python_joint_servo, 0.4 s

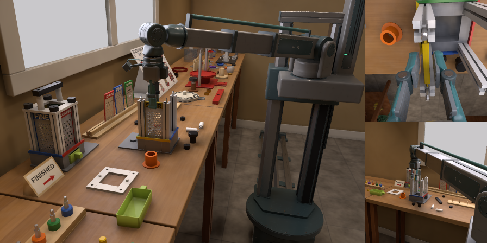R joints 44 96 182 182 0 -96 45, 638 -569 183, 0 0 -100, -100 -2 0, 19. Torso joints 690. Base. Camera 1564 -239 508, -90 -22 -37, -24 97 2
arm.servo_j([0.769, 1.682, 0.182, 0.182, -0.002, -1.683, 0.777])
arm.gripper.move(0.019)
torso.move(0.690)
base.move(0.000, 0.000, 0.000)

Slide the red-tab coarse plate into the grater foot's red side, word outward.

arm.servo_j([0.769, 1.697, 0.182, 0.182, -0.002, -1.697, 0.777])
arm.gripper.move(0.022)
